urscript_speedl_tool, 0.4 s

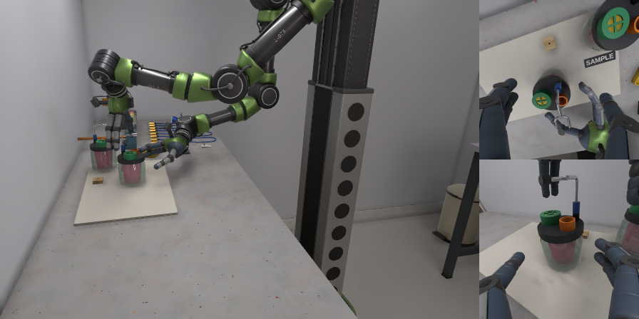R -290 392 1068, -67 28 -69, -71 0 70, 108, tips 0 -63 145, 12 62 147, -12 62 147. L -358 314 1050, 0 100 0, 9 0 100, 126, tips 0 73 146, 12 -71 147, -12 -71 147. Base. Camera 1312, 1 33 94, 100 -3 0

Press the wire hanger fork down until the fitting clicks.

speedl(in_tool([0.054, -0.009, -0.132, -0.13, -0.46, 0.05]), a=5) # right
rq_move(32) # right
set_thumb([0.000, 0.000, 0.000]) # right
set_index([0.000, 0.000, 0.000]) # right
set_middle([0.000, 0.000, 0.000]) # right
speedl(in_tool([-0.001, 0.005, -0.001, -0.01, 0.01, 0.57]), a=5) # left
rq_move(0) # left
set_thumb([0.000, 0.000, 0.000]) # left
set_index([0.000, 0.000, 0.000]) # left
set_middle([0.000, 0.000, 0.000]) # left
set_base([0.000, 0.000, 0.000])
